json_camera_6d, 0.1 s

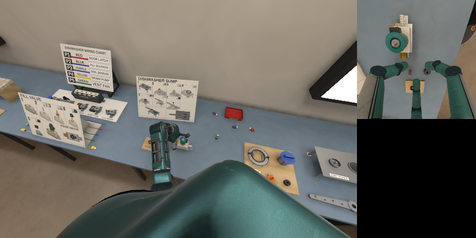R -41 141 867, 0 58 81, -67 61 -43, 43, tips 0 -30 152, 26 15 152, -26 15 152. Base. Head -49 54. Camera 1716, 0 -58 -81
{"arm": {"position": [-0.041, 0.141, 0.867], "rotation": [0.743, 0.545, -0.389, -0.669, 0.606, -0.431], "gripper": 0.043, "thumb": [0.000, -0.030, 0.152], "index": [0.026, 0.015, 0.152], "middle": [-0.026, 0.015, 0.152]}, "base": [0.000, 0.000, 0.000], "head": [-0.849, 0.951]}

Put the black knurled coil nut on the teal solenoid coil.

{"arm": {"position": [-0.079, 0.167, 0.878], "rotation": [0.772, 0.518, -0.369, -0.636, 0.622, -0.457], "gripper": 0.043, "thumb": [0.000, -0.030, 0.152], "index": [0.026, 0.015, 0.152], "middle": [-0.026, 0.015, 0.152]}, "base": [0.000, 0.000, 0.000], "head": [-0.848, 0.951]}
